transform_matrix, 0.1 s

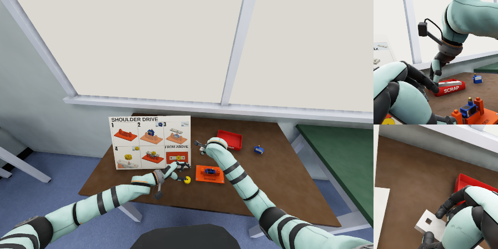R 498 -129 92, 14 37 -92, 83 -55 -9, 14, tips 15 20 91, 14 56 92, 6 37 53. L 365 -26 116, -2 -80 -60, -78 38 -50, 27, tips 13 -12 104, 13 -67 105, 5 -37 62. Base. Camera 84 -6 676, 73 -6 -68, -7 -100 0
right matrix: 0.544 0.827 0.141 0.498 0.748 -0.554 0.366 -0.129 0.381 -0.093 -0.920 0.092; gripper: 0.014; thumb: 0.015 0.020 0.091; index: 0.014 0.056 0.092; middle: 0.006 0.037 0.053
left matrix: -0.626 -0.779 -0.016 0.365 -0.457 0.384 -0.802 -0.026 0.631 -0.495 -0.597 0.116; gripper: 0.027; thumb: 0.013 -0.012 0.104; index: 0.013 -0.067 0.105; middle: 0.005 -0.037 0.062
base: 0.000 0.000 0.000

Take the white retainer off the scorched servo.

right matrix: 0.554 0.830 0.057 0.483 0.713 -0.509 0.481 -0.130 0.429 -0.226 -0.875 0.112; gripper: 0.000; thumb: 0.015 0.032 0.086; index: 0.016 0.044 0.086; middle: 0.006 0.037 0.052
left matrix: -0.735 -0.678 0.010 0.360 -0.399 0.420 -0.815 -0.033 0.549 -0.603 -0.579 0.125; thumb: 0.013 -0.012 0.105; index: 0.012 -0.067 0.105
